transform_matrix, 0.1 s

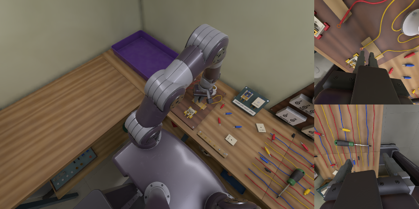R 347 -429 172, 1 0 -100, -99 -13 -1, 94. L 448 161 55, -2 0 -100, 66 -75 -1, 16. Base. Camera -12 45 736, 34 34 -88, 71 -70 0
right matrix: 0.129 -0.992 0.011 0.347 -0.992 -0.129 -0.003 -0.429 0.005 -0.010 -1.000 0.172; gripper: 0.094
left matrix: 0.754 0.657 -0.016 0.448 0.657 -0.754 0.000 0.161 -0.012 -0.011 -1.000 0.055; gripper: 0.016
base: 0.000 0.000 0.000

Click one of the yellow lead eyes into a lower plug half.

left matrix: 0.920 0.392 -0.011 0.463 0.392 -0.920 -0.001 0.141 -0.010 -0.003 -1.000 0.055
